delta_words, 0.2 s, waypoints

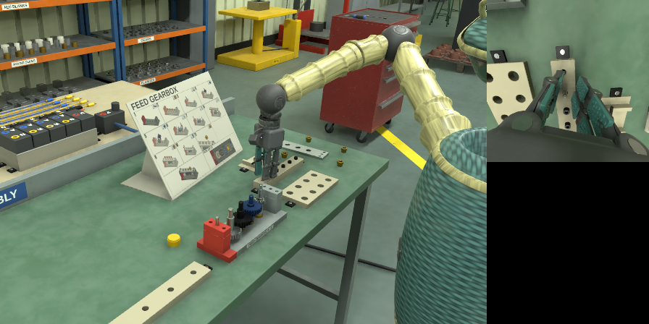R 99 660 1309, 0 100 0, -56 0 83, 26. Base. Camera 1527, 2 44 90, 100 -4 0

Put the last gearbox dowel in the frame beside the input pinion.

R right 1 tipaway 0 close 26 B500500500
